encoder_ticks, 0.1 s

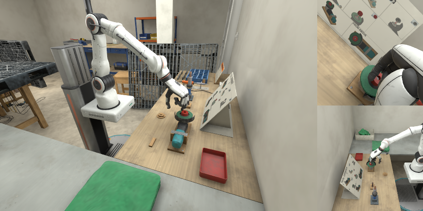R joints 8 3 120 9 31 -37, 582 -21 135, -9 -2 -100, 99 14 -9, 42, tips 22 20 176, 22 104 177, 9 62 105, -14 57 94, -31 55 84. Torso joints 437. Base. Camera 720 -779 590, -28 82 -50, 95 31 -2
2135,2078,3419,2152,2405,1629,42,22,20,176,22,104,177,9,62,105,-14,57,94,-31,55,84,437,0,0,2048

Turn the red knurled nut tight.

2142,2122,3368,2161,2417,1609,46,22,20,176,22,113,178,9,62,105,-14,57,93,-30,56,84,437,0,0,2048
